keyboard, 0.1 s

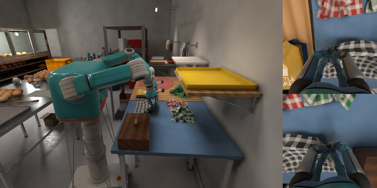R 86 484 957, 22 97 -3, -76 15 -63, 0, tips 0 -8 123, 10 0 123, 0 4 124, -10 0 122. L 107 484 1160, 22 97 -2, 62 -15 -77, 6, tips 0 8 123, 7 0 123, 0 -11 123, -8 0 124. Base. Camera 567, -1 38 93, 100 2 0

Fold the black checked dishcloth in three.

L> x6
